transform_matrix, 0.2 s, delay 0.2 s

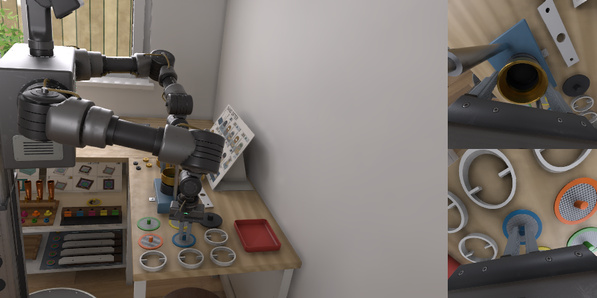R 468 -166 778, 0 0 -100, -95 33 0, 12. L 478 97 874, 0 0 -100, 65 -76 0, 91. Base. Camera 162 -1164 1556, 35 85 -39, 94 -32 13
right matrix: -0.327 -0.945 -0.005 0.468 -0.945 0.327 0.001 -0.166 0.001 0.005 -1.000 0.778; gripper: 0.012
left matrix: 0.757 0.654 -0.002 0.478 0.654 -0.757 0.001 0.097 -0.001 -0.002 -1.000 0.874; gripper: 0.091
base: 0.000 0.000 0.000

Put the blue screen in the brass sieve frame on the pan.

right gripper: 0.000
left matrix: 0.757 0.654 -0.002 0.478 0.654 -0.757 0.001 0.097 0.000 -0.002 -1.000 0.864; gripper: 0.081
